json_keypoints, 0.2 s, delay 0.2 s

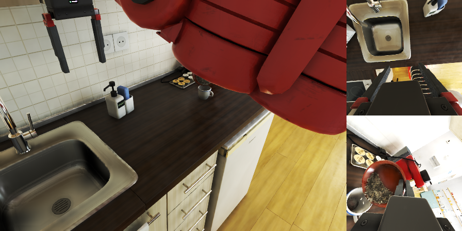R 754 -395 1074, 64 -73 -23, -32 -52 79, 6. L 662 264 1280, 0 0 -100, 0 -100 0, 80. Camera 179 453 1459, 58 -58 -57, -71 -71 1
{"right": {"points": [677.3, -306.9, 1101.2, 758.0, -388.4, 1063.6, 749.9, -401.8, 1084.0]}, "left": {"points": [662.5, 264.3, 1399.7, 662.2, 214.2, 1279.7, 662.2, 314.2, 1279.7]}}

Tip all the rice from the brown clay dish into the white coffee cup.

{"right": {"points": [679.2, -302.4, 1103.9, 760.3, -384.1, 1068.6, 755.8, -393.5, 1085.7]}, "left": {"points": [662.1, 264.3, 1399.9, 662.0, 214.3, 1279.9, 662.0, 314.3, 1279.9]}}
